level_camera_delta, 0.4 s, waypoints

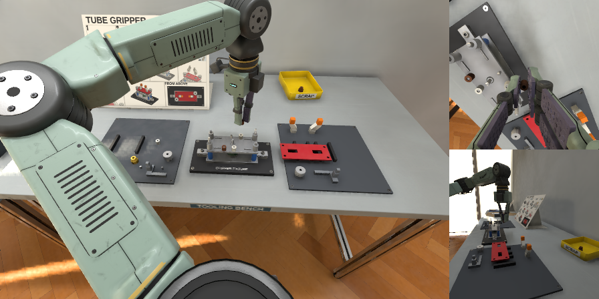R 43 360 456, 1 100 4, 54 -4 84, 10. Base. Camera 1319, 0 73 68, 100 0 0

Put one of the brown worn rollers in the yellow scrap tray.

R613510615521534496498
